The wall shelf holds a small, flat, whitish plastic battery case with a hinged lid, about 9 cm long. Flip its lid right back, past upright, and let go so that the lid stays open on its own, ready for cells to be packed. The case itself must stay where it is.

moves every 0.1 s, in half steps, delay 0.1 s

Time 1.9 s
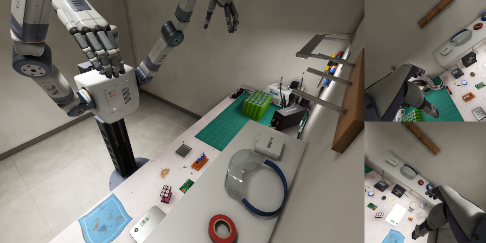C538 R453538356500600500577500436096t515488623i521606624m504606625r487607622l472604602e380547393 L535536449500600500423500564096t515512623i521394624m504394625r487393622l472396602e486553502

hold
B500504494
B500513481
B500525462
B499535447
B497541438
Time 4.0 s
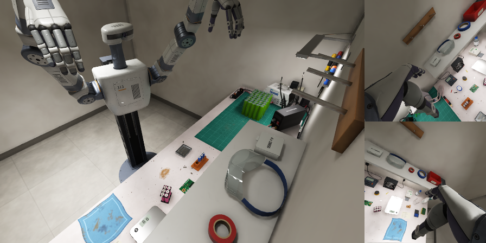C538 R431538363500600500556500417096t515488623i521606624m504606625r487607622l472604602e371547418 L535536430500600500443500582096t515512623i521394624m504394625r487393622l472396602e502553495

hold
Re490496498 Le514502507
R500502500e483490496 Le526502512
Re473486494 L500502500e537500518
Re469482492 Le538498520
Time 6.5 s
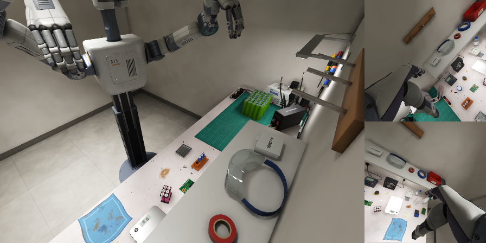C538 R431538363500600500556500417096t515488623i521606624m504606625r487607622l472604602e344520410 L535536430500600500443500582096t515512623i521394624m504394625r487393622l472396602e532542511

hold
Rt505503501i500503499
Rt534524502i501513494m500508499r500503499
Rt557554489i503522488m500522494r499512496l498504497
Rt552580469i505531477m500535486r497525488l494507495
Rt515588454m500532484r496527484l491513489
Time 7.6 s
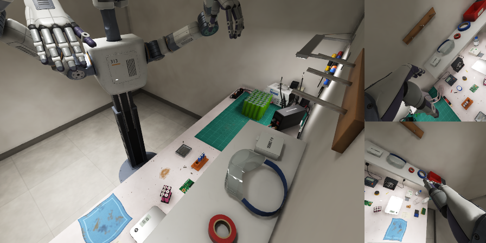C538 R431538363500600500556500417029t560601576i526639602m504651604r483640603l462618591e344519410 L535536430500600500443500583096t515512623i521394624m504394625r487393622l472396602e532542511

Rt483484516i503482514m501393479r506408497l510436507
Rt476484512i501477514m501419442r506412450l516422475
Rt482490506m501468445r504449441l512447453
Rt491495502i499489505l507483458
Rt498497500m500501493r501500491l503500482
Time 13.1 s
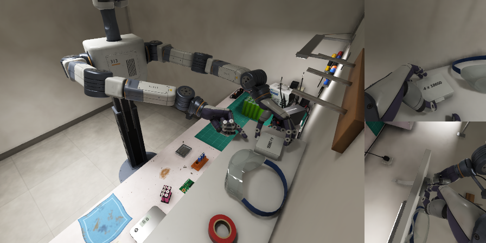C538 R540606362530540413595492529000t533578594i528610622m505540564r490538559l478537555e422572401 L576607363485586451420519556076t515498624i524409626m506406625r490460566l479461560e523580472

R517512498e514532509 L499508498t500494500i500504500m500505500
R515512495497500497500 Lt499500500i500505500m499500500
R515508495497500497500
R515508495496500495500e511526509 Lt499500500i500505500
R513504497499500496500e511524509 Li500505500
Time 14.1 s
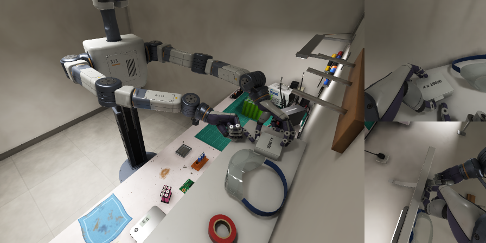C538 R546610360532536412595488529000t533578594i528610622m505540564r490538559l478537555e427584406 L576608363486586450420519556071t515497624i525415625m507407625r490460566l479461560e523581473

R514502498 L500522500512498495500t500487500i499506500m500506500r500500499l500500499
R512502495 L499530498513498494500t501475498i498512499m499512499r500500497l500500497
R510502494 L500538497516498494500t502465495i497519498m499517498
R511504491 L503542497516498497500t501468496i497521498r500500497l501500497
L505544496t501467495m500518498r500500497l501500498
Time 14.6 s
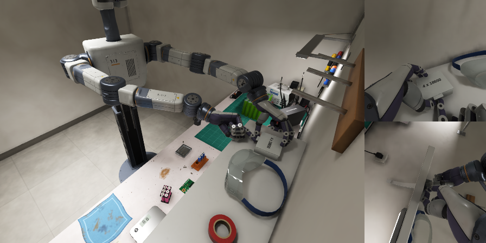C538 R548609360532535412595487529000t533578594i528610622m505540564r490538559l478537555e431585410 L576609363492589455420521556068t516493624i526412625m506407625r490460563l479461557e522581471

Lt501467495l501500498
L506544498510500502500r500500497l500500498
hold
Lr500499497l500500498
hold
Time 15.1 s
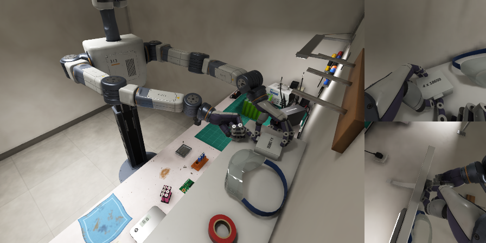C538 R548609360532535412595487529000t533578594i528610622m505540564r490538559l478537555e431586410 L576609363493590457420521556068t516493624i526412625m507407625r490460560l479460554e520580469

Lr500499498l500499498
R514508488 L503544497
R517508486
R516500488 Lr499499499l500499499
R511492488 L503544497
R509484486i500503499 L503542497
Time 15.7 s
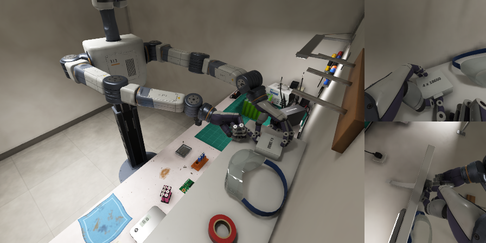C538 R549609359532535412595487530000t533578594i529607622m505540564r490538559l478537555e433586412 L576609363494590457420521556068t517491624i526411625m507406625r490459557l478459552e520580469

R508480488i498504498 Lr500499499
R508476488i498505498
R508474491
R508480491i496504499
R509490492i495503499
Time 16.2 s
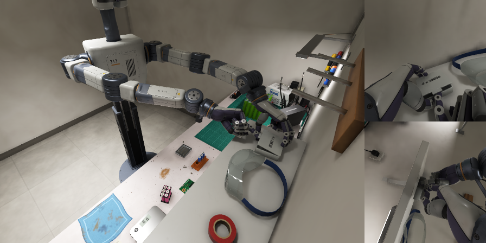C538 R550603358532535412595488530000t533578594i531610621m505540564r490538559l478537555e433582412 L576609363494590456420522556068t518491624i526410624m507406625r490457556l478459551e521580470

R509496492
hold
Ri498501500
Ri499500500
hold
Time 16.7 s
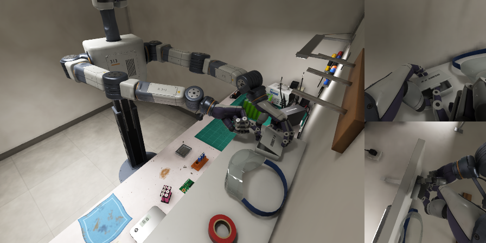C538 R550601358532535412595488529000t533578594i528612621m505540564r490538559l478537555e433581413 L576609363494590456420522556068t518491624i526410624m507406625r490457556l478459551e521580470

R506504495502500499500i499499500 L503536500504500507500t499476498i496520500m500516499l500499499
R506500498500500497500 L504520499496502511500t499482499i497517500m500513499
R507498496499500496500 L504510499492504512500t498486499i497515500m500511499
R507496496499500496500i500499501 L503504500494504511500t498489500i497513501m500509500
R505498496499500496500 L500500500497502508500t499490500i497510501m500506500
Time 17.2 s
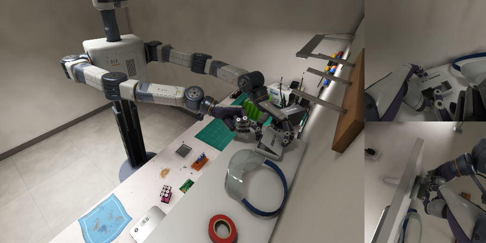C538 R550600358533534412595486529000t533578594i527610621m505540564r490538559l478537555e433581412 L576608363489587452420521556069t517494624i526411625m506407625r490457556l478458551e523581472

Lt499491500i498509501m500504500
Lt500491500i498508500l501501501
Ri501500500 Lt500492500r500500501
Li499507500r500500502l501501502
Ri501501499 Lt500493500
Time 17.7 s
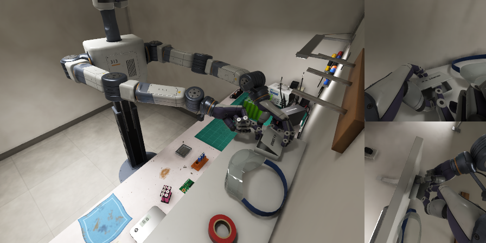C538 R551600357533533412594485530000t533578594i529610622m505540564r490538559l478537555e432581412 L576608363486586451420519556070t516495625i525412625m506407626r490457556l478459551e524581473

Ri500501499 Lm500503499r500501502
R502502499 Ll500501501
Ll500501501
Lm500503500r500500501
Lt501493500l501500501
Ri499500500 Lr500500501
hold
Lt500495500i499505500m500502500
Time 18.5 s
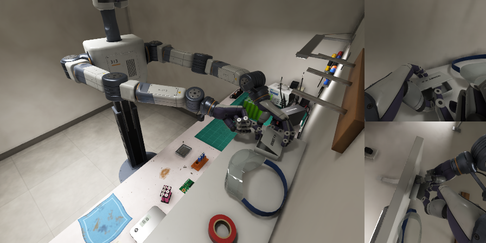C538 R551600357533533412594485529000t533578594i529610621m505540564r490538559l478537555e433581412 L576608363486586451420519556071t516496624i525412625m506407625r490458560l479460554e523581473

R503496497 L500502500t500498500i500502500m500501500
R506492498 L501500502t500501500i500499500m500499500
R506488498499500498500i500500501 L501496502t500503500i500497500m500497500
R504490499497500497500 L504490505500502500500t500505500i500495500m500495500
R503492497 L511486509502506490500t499510500i499490500m500489500r500500502l500500502
R502492496i500499500 L517484517506510479500i498492500m500494500l500500503
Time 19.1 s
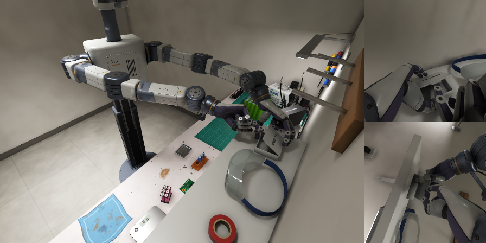C538 R552598357533532411594484530000t533578594i529611622m505540564r490538559l478537555e434581413 L576607363486586451420519557077t516499624i526409625m506404626r490458560l479460554e524581473

L519478528509512468500t499505500i498494500m501499499
L517472538510514465500r500500502
R497506500503500503500 L512468548510516462500r500500502l500500502
R494516500504500507500 L506468553511516464500r500500502
R490526495504500507500 L498470552511516464500r500500502
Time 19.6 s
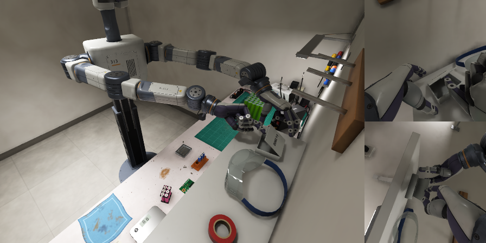C538 R552598356533533412594484530000t533578594i529609622m505540564r490538559l478537555e434581414 L581602371503590457433534566092t515507624i524399625m507400625r490459563l478460557e531579483

R490532495502500506500 L489474549511516464500l500501501
R492532494 L480484547511516461500r500501501
R495530497 L473490545511516461500r500501501
R499526498 L467500542511518464500l501500500
R500520500 L466504535511518464500
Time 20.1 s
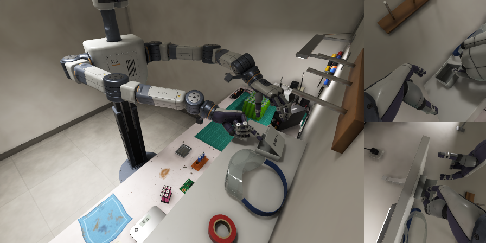C538 R550604355532536412595487529000t533578594i529609622m505540564r490538559l478537555e433583412 L579596383528589463456546577092t515507624i524399625m507400625r490459565l478461559e539577500

R502512499 L464512526511516464500
R502512499 L463518519511516464500
Ri503500500 L467526508511516464500
L472528498513516463500
L480530489513516463500
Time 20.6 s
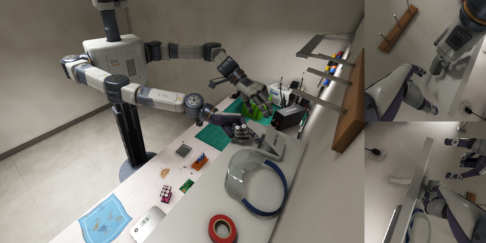C538 R550607356532535412595487529000t533578594i526610621m505540564r490538559l478537555e434585413 L571598390550579465483548586092t515507624i524399625m507400625r490460566l479461559e542579510

Ri504500500 L486530483511516464500
Ri505500500 L496528480511516464500
L503522476511516464500
Ri506499500 L510516475511516464500
Ri506499499 L517514477510516465500
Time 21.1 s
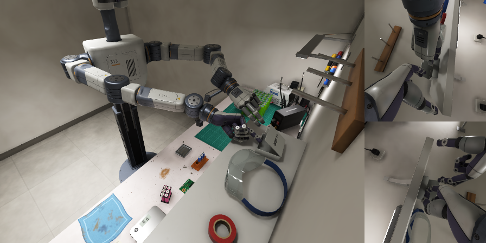C538 R550607355532535412595486529000t533578594i526611621m505540564r490538559l478537555e434585413 L568604386568564464509541591092t515507624i524399625m507400625r490460566l479461559e541581508

Ri506499499 L521508479509514468500
Ri507499500 L524504482509512471500
R500508500i506498500 L522494483507510475500
Ri506497501 L522492486506510479500
Ri506498501 L519486486502506487500
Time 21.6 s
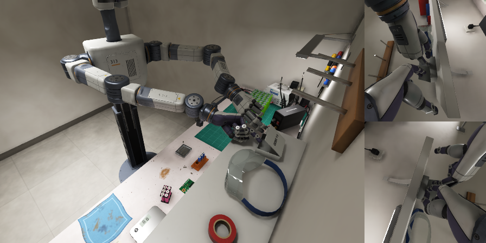C538 R550607355532535412595486529000t533578594i528610621m505540564r490538559l478537555e433585413 L573605381579547460529529591092t515507624i524399625m507400625r490460566l479461559e540581505

Ri506497501 L519482486
Ri506498501 L522476483e494474481
L528476481e490460477
Ri506498500 L532478475
Ri506498500 L535486473
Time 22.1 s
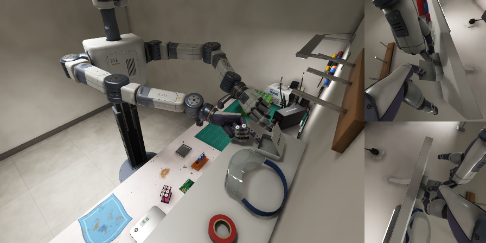C538 R550606355532535412595486529000t533578594i529610621m505540564r490538559l478537555e433584413 L578599378580543458533527590092t515507624i524399625m507400625r490460566l479461559e539576501

L536490471e483472459
L536498471e482480458
L537500473
L533508474
L528512478
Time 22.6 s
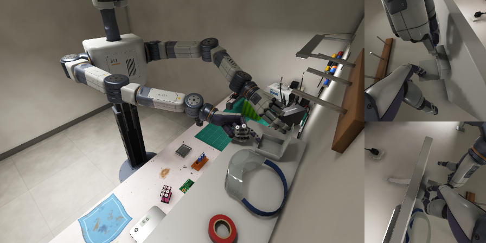C538 R550606355532535412595486529000t533578594i529610621m505540564r490538559l478537555e433584413 L586597371580543458533527591092t515507624i524399625m507400625r490460566l479461559e535570491

L522512483
Ri506497501 L516508488
L512504492
hold
hold
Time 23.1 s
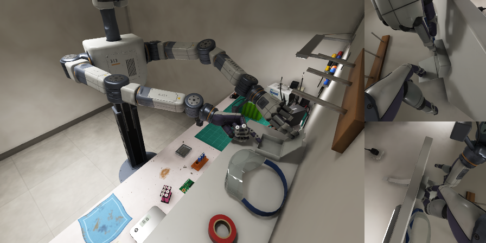C538 R550606355532535412595486529000t533578594i529610621m505540564r490538559l478537555e433584413 L591598367580543458533527591092t515507624i524399625m507400625r490460566l479461559e531570484

hold
hold
L503504497
L505506496
hold
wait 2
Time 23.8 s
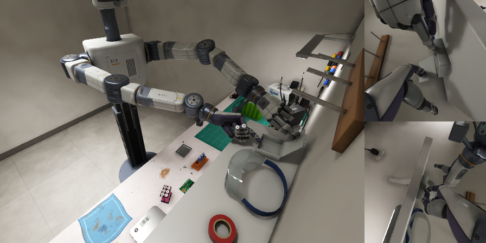C538 R550606355532535412595486529000t533578594i529610621m505540564r490538559l478537555e433584413 L591599367580543458533527591092t515507624i524399625m507400625r490460566l479461559e531571484

R502496499 L497502505
R502480499 L490496516
R502466499 L483490536
R497460500i503499500 L475482554
R487458503500500503500i496502500 L465480570
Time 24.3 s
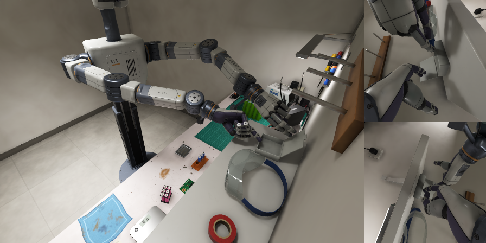C538 R550602355532536412595487529000t533578594i535608622m505540564r490538559l478537555e433582413 L589598371580543458533526591092t515507624i524399625m507400625r490460566l479461559e534571489

R474466507501500504500i494502500 L458478579
R455476510502500506500 L454482585
R438486511505500509500e431470430 L454484585
R422490514505500509500e419464428 L456490583
R419492517505500509500e419472438 L459490578
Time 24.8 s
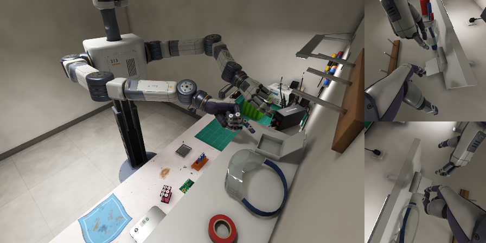C538 R541596357530539413595491529000t533578594i529610622m505540564r490538559l478537555e423576402 L579593392580543458533527590092t515507624i524399625m507400625r490460566l479461559e542570513

R424496516504500507500e430478450 L464494571
R438498514505500506500e444486464 L470494557
R458500510 L479498540
R473502505 L488502523
L495504510
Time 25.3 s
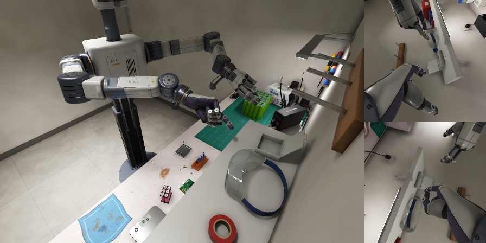C538 R525595361529543414595494529000t533578594i529610622m505540564r490538559l478537555e407571391 L571591406580543458533527590092t515507624i524399625m507400625r490460566l479461559e543570530

L500502503
hold
hold
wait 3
L497498500
hold
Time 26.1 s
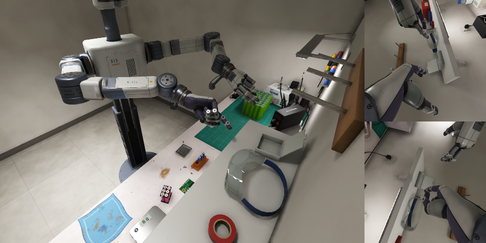C538 R524595361529543414596494529000t533578594i529610622m505540564r490538559l478537555e406571390 L571592407580543458533527591092t515507624i524399625m507400625r490460566l479461559e543570531

L498498501
hold
hold
hold
hold
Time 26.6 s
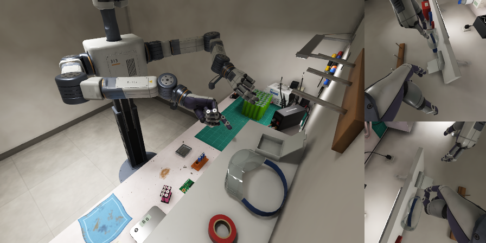C538 R524595361529543414596494529000t533578594i529610622m505540564r490538559l478537555e406571390 L571591407580543458533527591092t515507624i524399625m507400625r490460566l479461559e543570532

hold
hold
hold
hold
